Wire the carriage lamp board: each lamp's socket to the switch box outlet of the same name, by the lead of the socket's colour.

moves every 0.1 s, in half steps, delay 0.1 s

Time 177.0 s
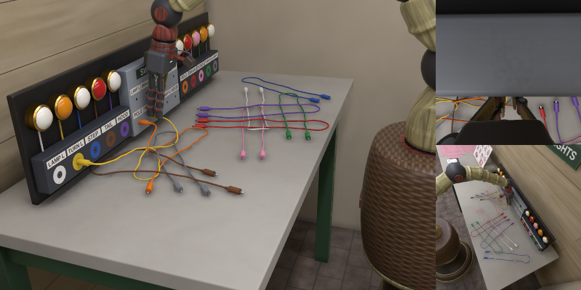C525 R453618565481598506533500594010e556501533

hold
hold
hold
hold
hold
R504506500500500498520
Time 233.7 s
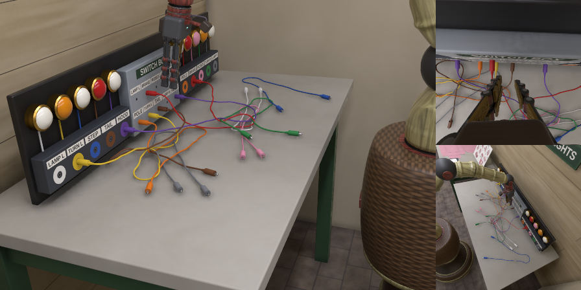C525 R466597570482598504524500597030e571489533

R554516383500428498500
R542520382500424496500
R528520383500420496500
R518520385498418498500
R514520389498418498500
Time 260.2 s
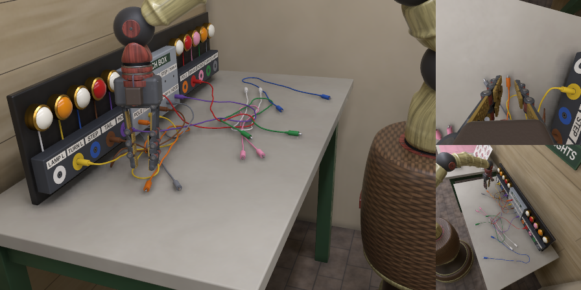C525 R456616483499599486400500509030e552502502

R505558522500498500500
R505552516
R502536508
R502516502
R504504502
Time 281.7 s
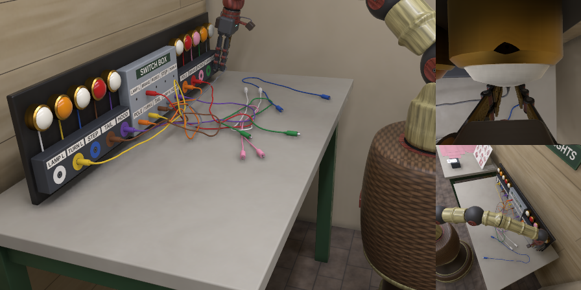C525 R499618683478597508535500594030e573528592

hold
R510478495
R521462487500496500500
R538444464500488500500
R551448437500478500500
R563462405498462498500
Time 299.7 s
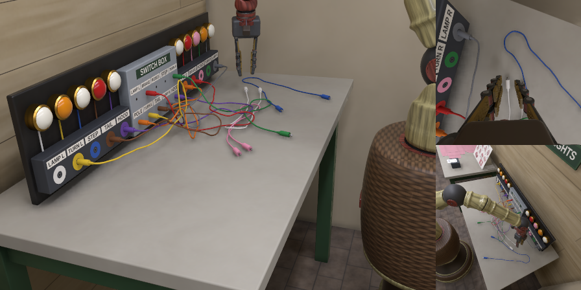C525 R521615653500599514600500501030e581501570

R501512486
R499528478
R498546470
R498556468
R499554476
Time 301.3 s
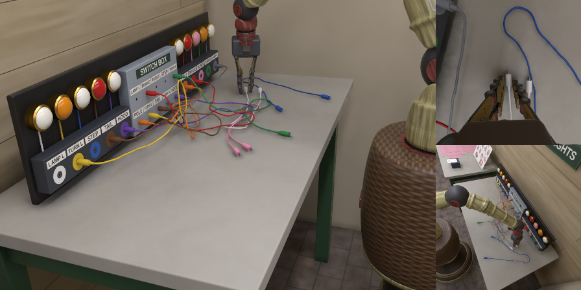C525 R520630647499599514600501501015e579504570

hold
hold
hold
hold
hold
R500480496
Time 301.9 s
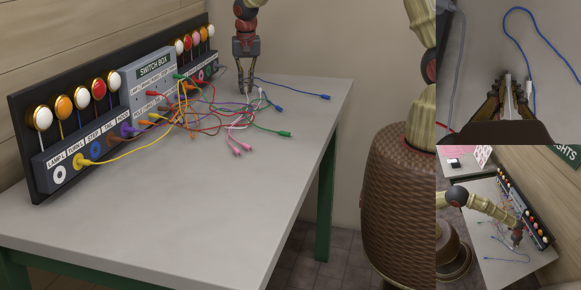C525 R520630647499599514600501501013e579504570

R500460496
R498436496500498500500
R497426488500496500500
R482422465500488500500
R467426440500480498500
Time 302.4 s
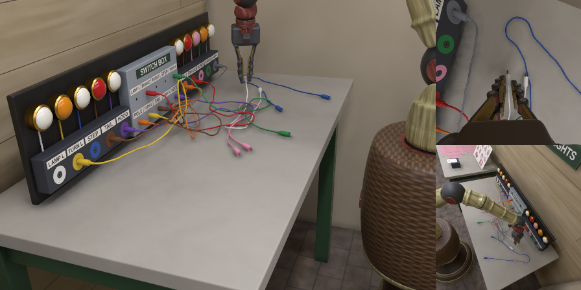C525 R519618646499599514600501503013e581500567

R452436415500472498500
R445448401500468500500
R446458393498466500500
R450464389498464500500
R454470385498464500500
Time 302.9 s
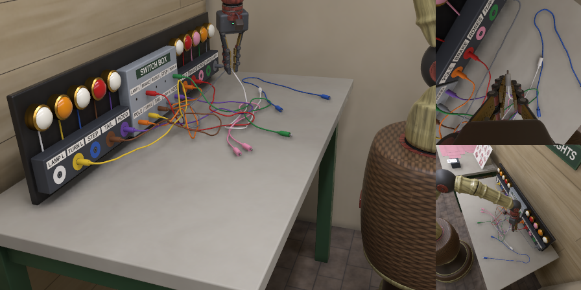C525 R506604623496599514596500529013e582491553

R456476382498464500500
R456476382498464500500
R456476384498462502500
R456476384498462502500
R456476384498464500500
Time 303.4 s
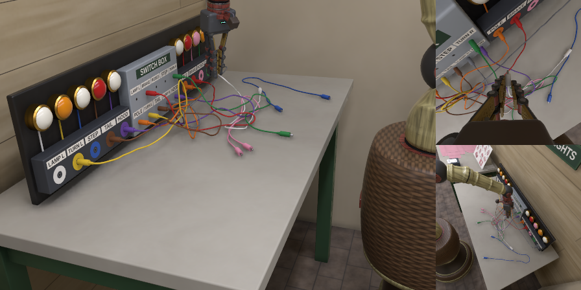C525 R494598593492599512581500559012e583485539

R454478385500464500500
R450480387498464500500
R440484393498464500500
R427488404498464502500
R410496419498466502500
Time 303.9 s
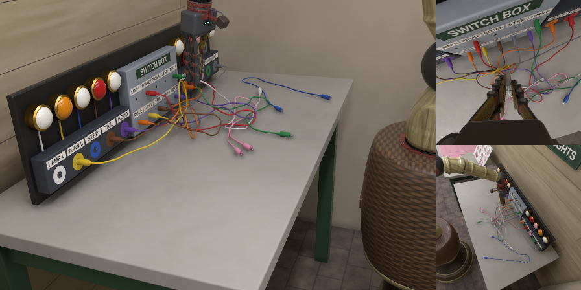C525 R480594564489599509558499581012e580483528

R401502433498470502500
R401514449498474500500
R412524463500480502500
R437534483500488502500
R464532496500494504500
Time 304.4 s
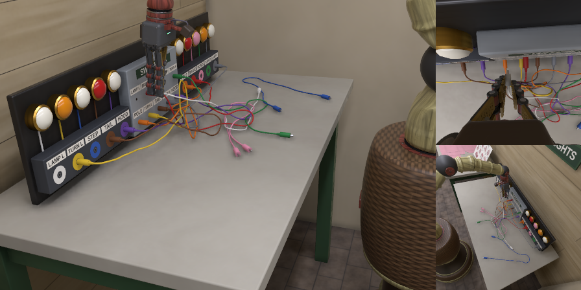C525 R456598550488599506538499593012e563492525

R486520505
R496506504
R500498502
hold
hold
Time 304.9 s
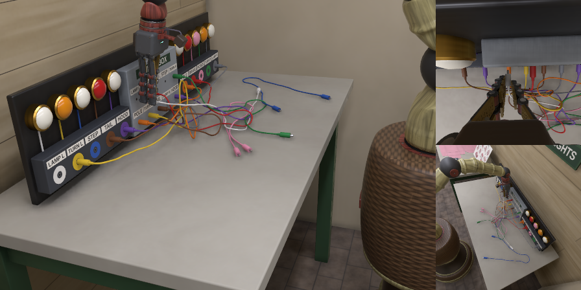C525 R452602550486599506536500593012e559496526

hold
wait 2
R506496502
R506496504
hold
hold
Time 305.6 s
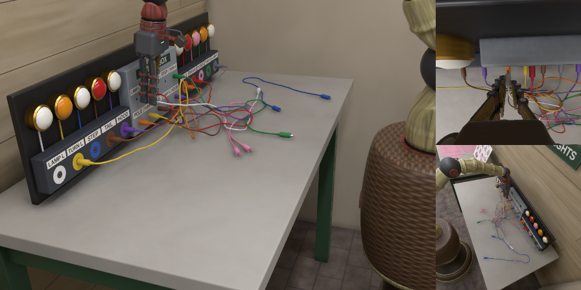C525 R452602551486599506537500593012e559496526

hold
R498496502
R494496506498500500500
R492496506
R494496506
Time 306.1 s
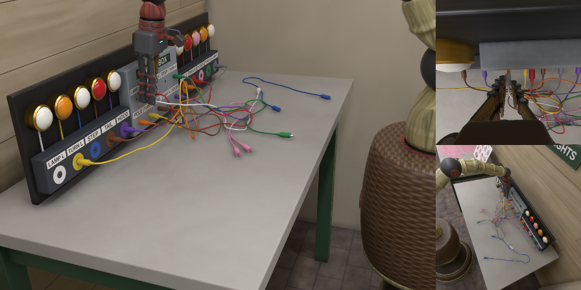C525 R451602551487599505537500593012e558497526

R494496504
R494496504
R492494504
R492494506
R492494506
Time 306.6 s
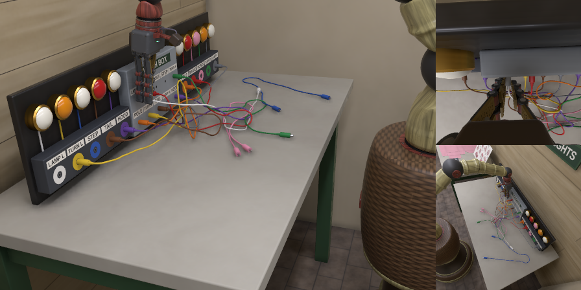C525 R449602552487599505537500593012e556499527

R490492505502500504500
R488492507
R486490507502500506500
R486488507
R488486507502500506500
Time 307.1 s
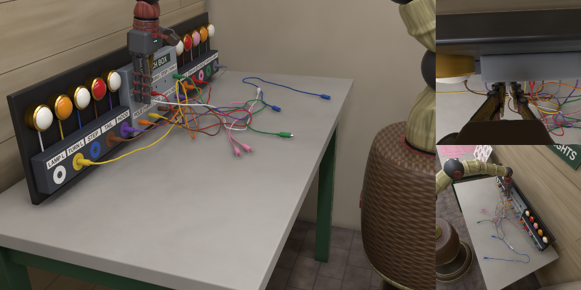C525 R448602552487599505536500593012e554500527

R484486507504500508500
R481484509
R481486509
R481488509502500508500
R484490507
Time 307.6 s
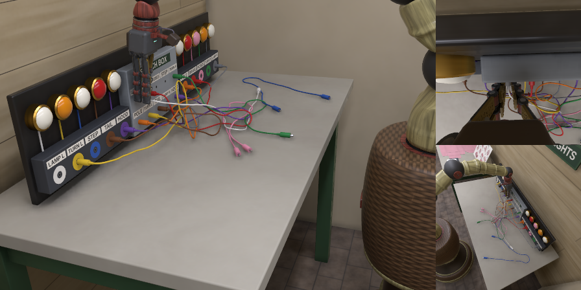C525 R448602552488599505536500593013e554501528

R488492505502500506500
R492494504
R498494502500502504500
R502496502
R506498500
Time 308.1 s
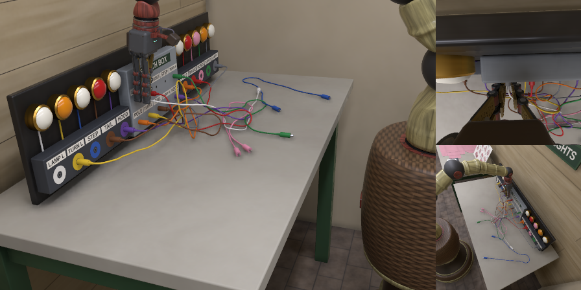C525 R448602552488599504536500593012e554500528

R506498500502500502500
hold
hold
R504498500498500500517
R502498502
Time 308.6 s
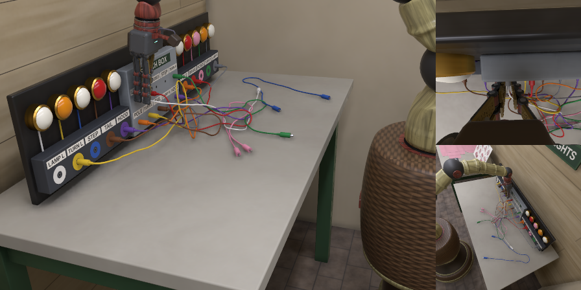C525 R448602552486599505536500593012e555499527

hold
hold
hold
hold
hold
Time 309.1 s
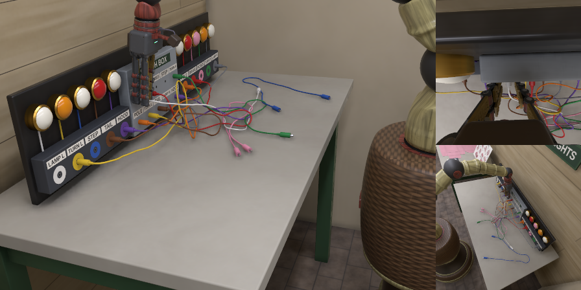C525 R448602553486599505536501593030e555499527

hold
R510482499
R518468493500498500500
R539454484500484500500
R557456477500468500500
R568478472502450500500
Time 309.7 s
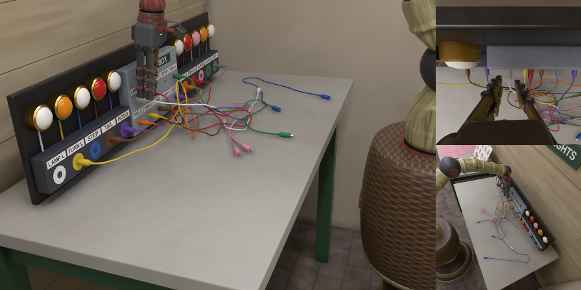C525 R453597550486599504529500596030e559495526

R572504468500436498500
R570522466500428498500
R570524468500426498500
R572524466500426500500
R572522466500426500500
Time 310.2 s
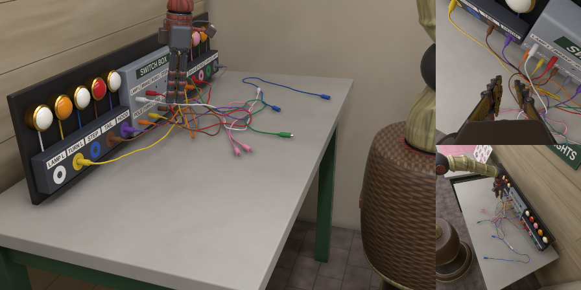C525 R470599541486599496471500596030e573487523

R572522466500426498500
R570522468500426498500
R572524468500426498500
R572524468500426500500
R572522466500426500500
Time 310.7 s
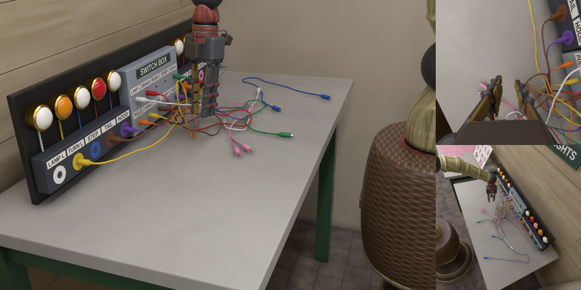C525 R488606532491599489419499558030e582483521

R570524468500428498500
R566524469500432498500
R560526473500438498500
R547520478500450500500
R537516486500464500500
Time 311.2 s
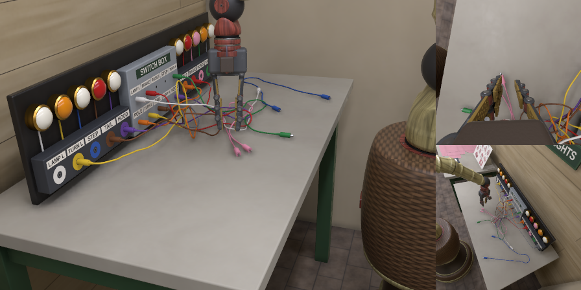C525 R505613524499599486400500502030e588481518

R522508493500480500500
R510502497500492500500
R504496500500498500500
Re484496501
R502496502
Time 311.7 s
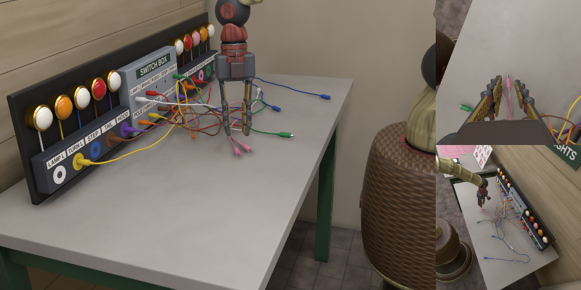C525 R508615522501599487401500489030e589481518

hold
R502500502
R500512508500496500500
R495528516500492500500
R491548524500492500500
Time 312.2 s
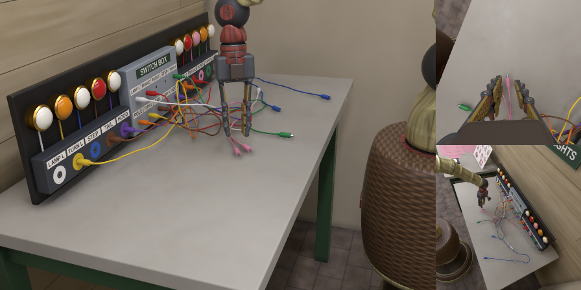C525 R508617523502599487401500487030e588481518

R489558523500492500500
R495554516500494500500
R502538506500496502477
R510518503
R514506503
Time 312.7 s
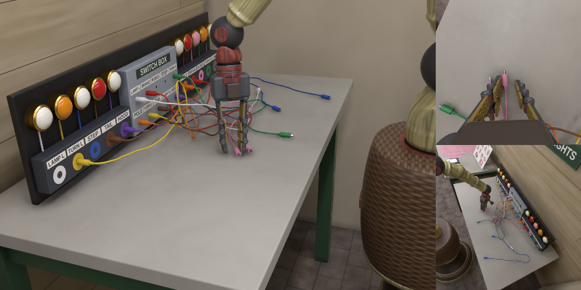C525 R506629527502599486402500482029e578487521

R512502503
hold
hold
hold
hold
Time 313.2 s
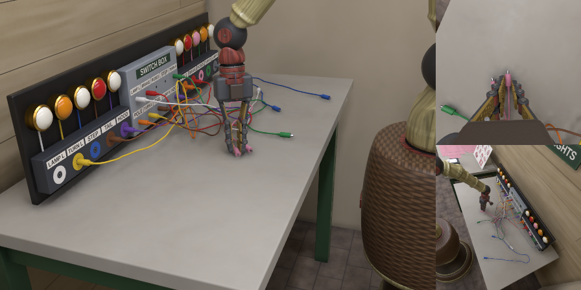C525 R507630527502599487402500482013e579487521

hold
R502482500
R502462500
R502438502500502500500
R502428506500506500500
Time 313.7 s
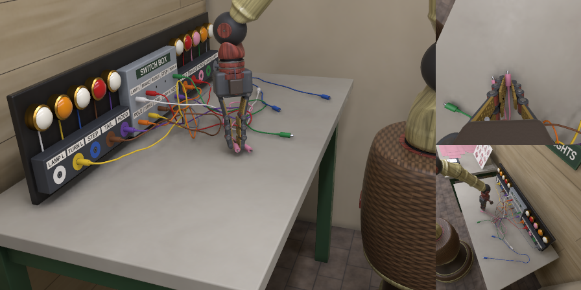C525 R507625527502599487402499482013e581486521

R487424519500524500500
R472432535500544500500
R459450550498562498500
R451466557498572500500
R451474559500576500500
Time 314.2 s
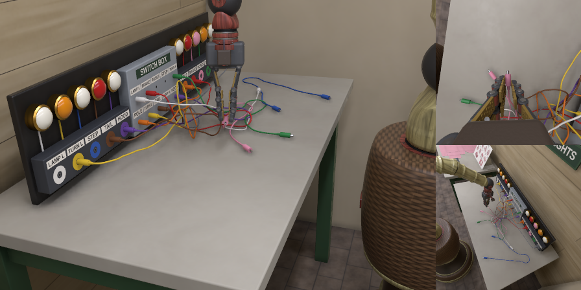C525 R501610535498599486401500517013e586481522

R453474560502578502500
R457474558500578502500
R457472560500578502500
R459474558500578500500
R457474558500578500500
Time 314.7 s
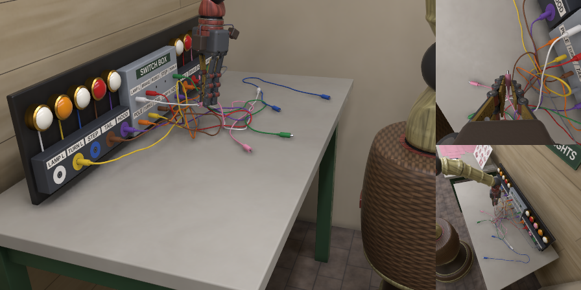C525 R488604550489599491435500576013e583483527

R455474560500578500500
R451472561502578500500
R447474563502578500500
R443476563500576502500
R441486563500572502500
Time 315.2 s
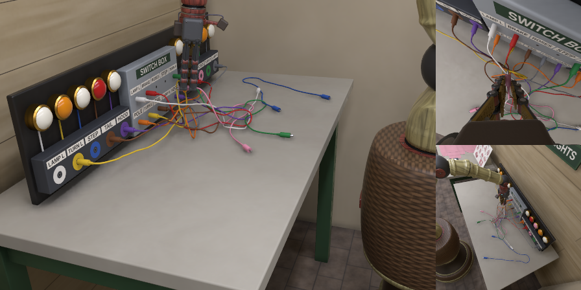C525 R475598566487599500498500600013e575486531

R443500557500564502500
R454518540502542502500
R469528522502518502500
R486522507
R498508502500502502500
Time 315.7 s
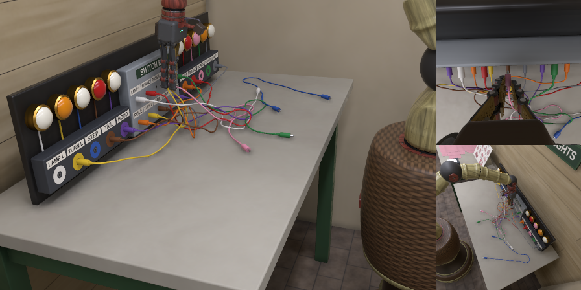C525 R463602577488599505536500593013e564494537

hold
hold
hold
hold
hold
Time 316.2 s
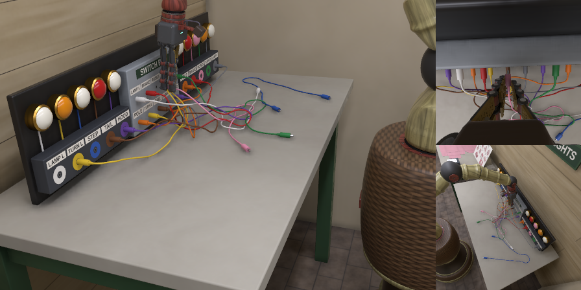C525 R463602577487599505537500593013e563495537

R496496502500500498500
R492494504
R490496505498500498500
R492496506
R494496506
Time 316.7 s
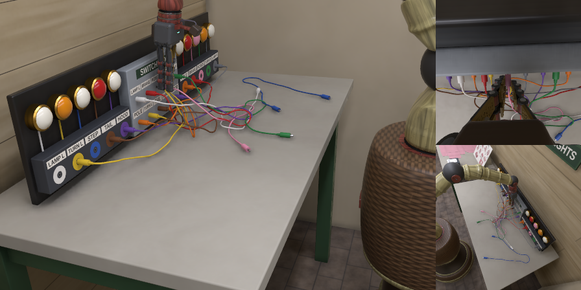C525 R461602577489599504537500593013e561497538

R494496504
R494494504
R490492505
R488492505
R488492505502500504500
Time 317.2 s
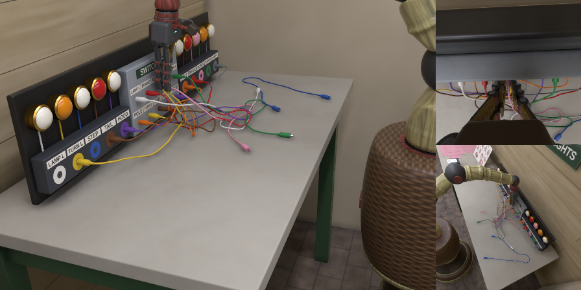C525 R459602578490599504537500593013e559498539

R488490507
R486488507502500506500
R486486507502500508500
R481484509504500508500
R481486509
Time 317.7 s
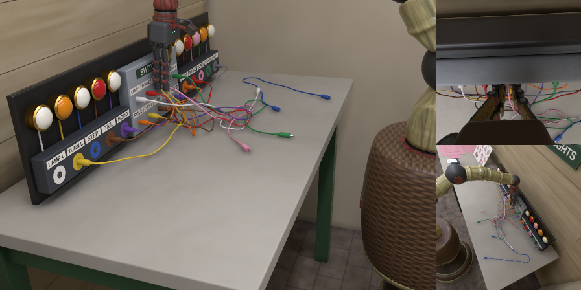C525 R458602578489599504536500593013e558500539

R481488509
R484490507
R488492505502500506500
R492492506
R496494504502500504500
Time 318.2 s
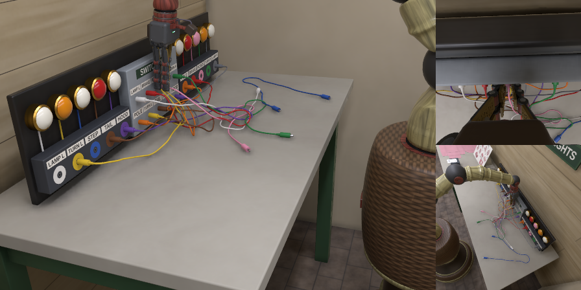C525 R458602578489599504536500593013e558500539

R500496502
R504498500500502502500
hold
R504498500
hold
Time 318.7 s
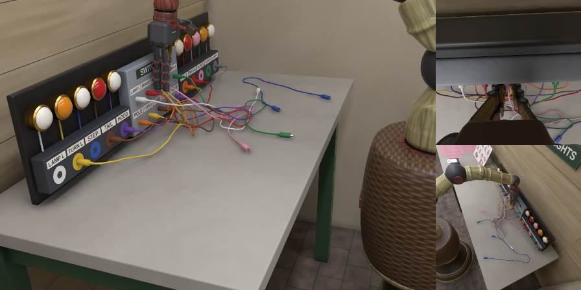C525 R458602578489599504536500593012e559499539

hold
R502498500500500500517
hold
R500498502
hold
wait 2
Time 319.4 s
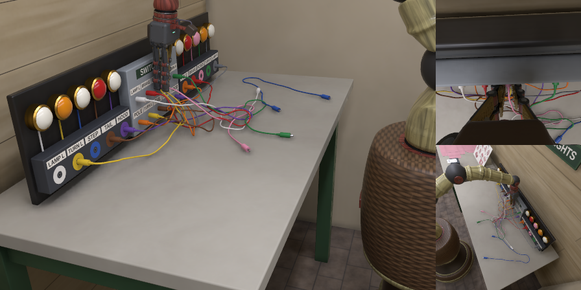C525 R458602579489599504537500593018e559499539

hold
hold
hold
hold
R510482497
R522466495500496500500
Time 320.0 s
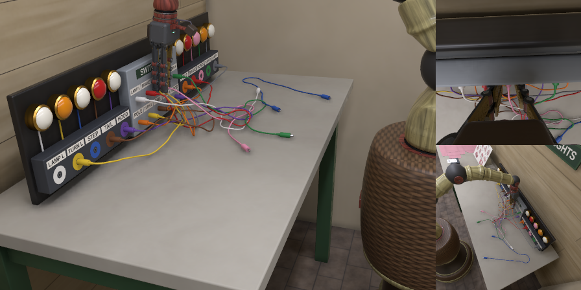C525 R458602579489599504537500593030e559499539

R548452495500484500500
R574456500500468500500
R594478507500448500500
R603504516500432500500
R605524520500424500500
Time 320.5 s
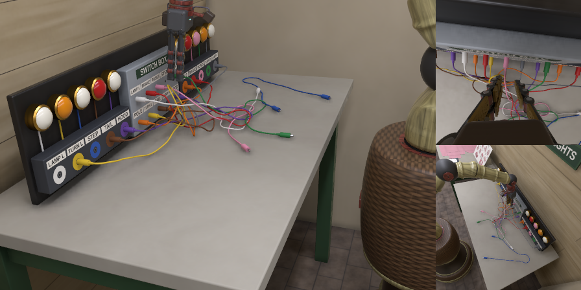C525 R471594578487599502516500599030e571489537

R599524523500424500500
R591522525502424498500
R585522527502422498500
R579522528500422498500
R577522530500422498500
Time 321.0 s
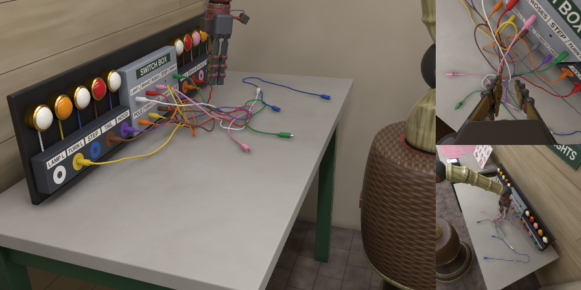C525 R495601583488599494450499587030e584484539

R575522530500422498500
R577522530500422500500
R579522528500424500500
R583522526502424498500
R585520525502424498500
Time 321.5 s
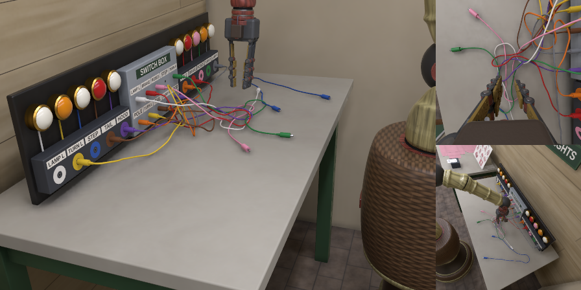C525 R515607591495599487407500536030e589484543

R587522523500424498500
R583522522500426498500
R575518522500434500500
R561512517502446500500
R546508510502460498500
